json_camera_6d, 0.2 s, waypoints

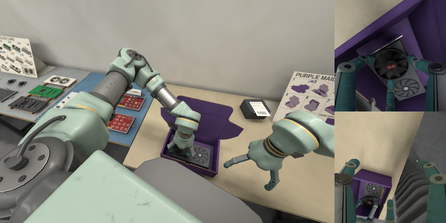R 299 199 462, 0 65 76, -51 65 -56, 142, tips 0 -82 146, 68 40 146, -68 39 147. L 73 183 622, 0 65 76, 32 -72 62, 73, tips 0 50 146, 40 -23 146, -33 -18 146. Base. Head 31 49. Camera 640, 0 -65 -76
{"right": {"position": [0.299, 0.199, 0.462], "rotation": [0.858, 0.387, -0.337, -0.513, 0.653, -0.557], "gripper": 0.142, "thumb": [0.000, -0.082, 0.146], "index": [0.068, 0.040, 0.146], "middle": [-0.068, 0.039, 0.147]}, "left": {"position": [0.073, 0.183, 0.622], "rotation": [-0.947, -0.243, 0.211, 0.322, -0.717, 0.618], "gripper": 0.073, "thumb": [0.000, 0.050, 0.146], "index": [0.040, -0.023, 0.146], "middle": [-0.033, -0.018, 0.146]}, "base": [0.000, 0.000, 0.000], "head": [0.535, 0.857]}

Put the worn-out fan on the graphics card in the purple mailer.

{"right": {"position": [0.299, 0.199, 0.463], "rotation": [0.858, 0.387, -0.338, -0.513, 0.652, -0.558], "gripper": 0.142, "thumb": [0.000, -0.082, 0.146], "index": [0.068, 0.040, 0.146], "middle": [-0.068, 0.039, 0.147]}, "left": {"position": [0.072, 0.185, 0.624], "rotation": [-0.947, -0.242, 0.213, 0.322, -0.718, 0.617], "gripper": 0.086, "thumb": [0.000, 0.058, 0.146], "index": [0.048, -0.028, 0.146], "middle": [-0.041, -0.023, 0.147]}, "base": [0.000, 0.000, 0.000], "head": [0.534, 0.858]}
